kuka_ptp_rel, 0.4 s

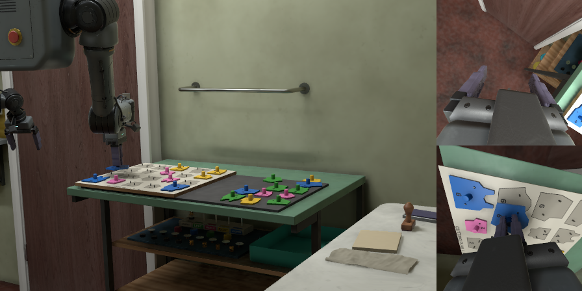R joints 14 -8 -14 80 -41 -97 -42, 465 -50 74, 0 -1 -100, 99 15 0, 12. L joints -10 7 16 114 -48 -77 49, 437 331 131, 42 9 -90, 21 -98 0, 94. Torso joints 535. Base. Camera -1615 -1204 503, 93 34 -16, 34 -94 -3

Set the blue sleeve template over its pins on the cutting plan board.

R: PTP_REL {A1 3.99, A2 0.42, A3 -3.99, A4 -7.32, A5 -1.59, A6 4.96, A7 -3.54}
R: GRIP(0.2)
L: PTP_REL {A1 0.12, A2 -0.04, A3 0.14, A4 -0.07, A5 -0.10, A6 -0.03, A7 -0.07}
